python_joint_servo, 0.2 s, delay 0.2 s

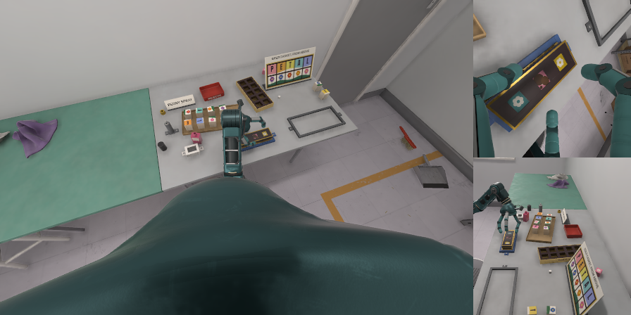R joints 7 18 116 -4 -96 118, 513 -150 81, 12 -63 -77, -78 -54 32, 85, tips 0 -51 153, 43 25 153, -44 25 153. Torso joints 603. Base. Camera 93 -9 678, 45 -6 -89, -14 -99 0
arm.servo_j([0.120, 0.316, 2.021, -0.067, -1.684, 2.067])
arm.gripper.move(0.085)
arm.move_thumb(0.000, -0.051, 0.153)
arm.move_index(0.043, 0.025, 0.153)
arm.move_middle(-0.044, 0.025, 0.153)
torso.move(0.603)
base.move(0.000, 0.000, 0.000)

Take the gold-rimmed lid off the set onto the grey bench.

arm.servo_j([0.128, 0.313, 2.007, -0.061, -1.665, 2.061])
arm.move_index(0.044, 0.025, 0.153)
